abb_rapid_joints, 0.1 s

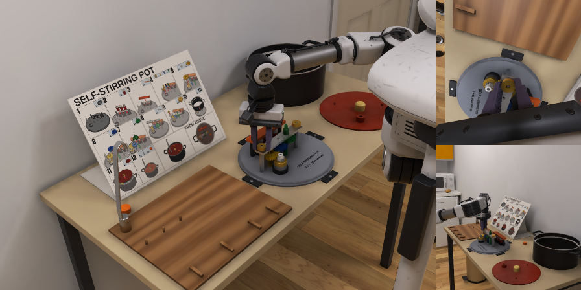R joints 54 107 -82 122 108 -87 123, 631 67 101, 0 0 -100, 81 59 0, 25. Torso joints 540. Base. Camera -193 831 835, 67 -50 -54, -63 -78 -6
MoveAbsJ [54.0,107.0,-82.4,122.2,108.4,-87.3,122.9], vmax, fine, tool0;
g_MoveTo 24.8;
Set_torso [540.2];
Set_base [0.0,0.0,0.0];

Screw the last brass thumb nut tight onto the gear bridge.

MoveAbsJ [54.2,107.8,-82.7,122.1,108.9,-86.6,130.5], vmax, fine, tool0;
g_MoveTo 15.1;
Set_base [0.0,-0.1,0.0];
